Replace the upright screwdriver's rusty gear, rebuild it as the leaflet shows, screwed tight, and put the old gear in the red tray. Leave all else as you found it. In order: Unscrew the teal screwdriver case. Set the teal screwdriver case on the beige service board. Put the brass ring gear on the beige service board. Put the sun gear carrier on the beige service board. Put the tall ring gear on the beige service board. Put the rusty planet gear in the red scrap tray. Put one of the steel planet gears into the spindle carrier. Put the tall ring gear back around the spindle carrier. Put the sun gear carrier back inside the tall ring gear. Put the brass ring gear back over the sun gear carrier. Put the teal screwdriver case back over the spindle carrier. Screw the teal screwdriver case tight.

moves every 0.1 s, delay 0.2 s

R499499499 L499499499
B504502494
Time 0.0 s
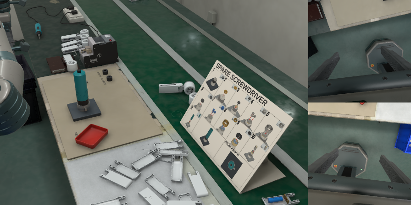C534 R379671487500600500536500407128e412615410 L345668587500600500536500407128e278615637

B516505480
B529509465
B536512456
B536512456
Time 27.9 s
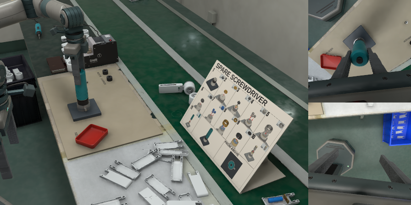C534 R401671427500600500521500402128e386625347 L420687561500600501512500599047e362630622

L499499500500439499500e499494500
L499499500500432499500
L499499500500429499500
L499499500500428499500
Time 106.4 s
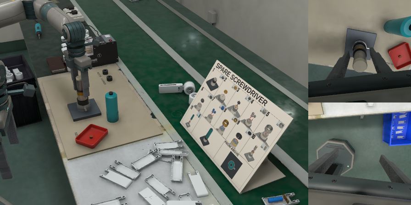C534 R401671427500600500521500402128e386625347 L420701561500600500569500427062e362631623

L499448500e499472498
L500440499e500469496
L511447494e508474488
L525460489e519478476
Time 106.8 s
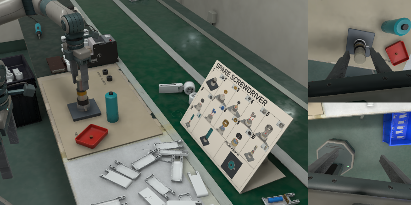C534 R401671427500600500521500402128e386624347 L420691561500600500569500427062e361626622

L542477481
L556492475
L563505471
L564516471
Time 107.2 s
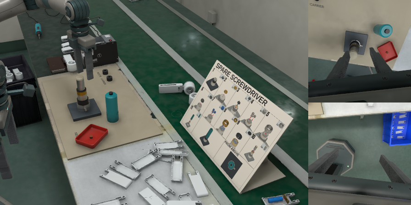C534 R401671427500600500521500402128e386625347 L429679557499600500569500427062e365618617

L553525476
L540530482
L524525490
hold
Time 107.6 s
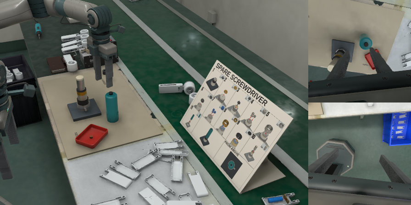C534 R401671427500600500521500402128e386624347 L449685548498600500569501427062e381622598

hold
hold
hold
hold
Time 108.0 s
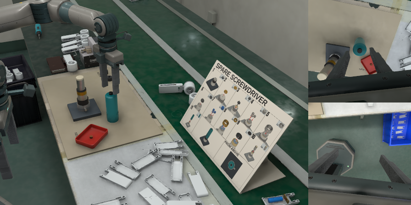C534 R401671427500600500521500402128e386624347 L452689547499600500569500427062e382624595

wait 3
L499511500
L498523500e501512500
L498535500e501517500
L498539501
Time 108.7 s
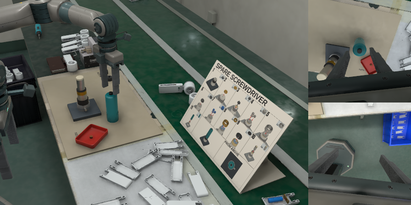C534 R401671427500600500521500402128e386625347 L453690547500600500569500427062e383626595

L499535501
L499528501
L499518501
hold
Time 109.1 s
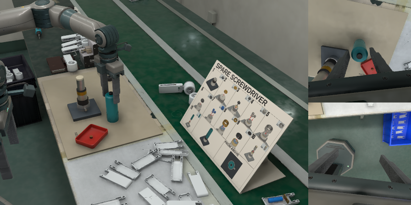C534 R401671427500600500521500402128e386625347 L452701547500600500569500427062e383630596

hold
hold
hold
L499499500500500500460
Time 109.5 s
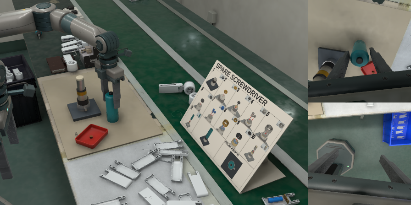C534 R401671427500600500521500402128e386625347 L452705547500600500569500427062e383633596

L499499500500500500460
L499499500500500500460
L499499500500500499490
L499497501500500499490
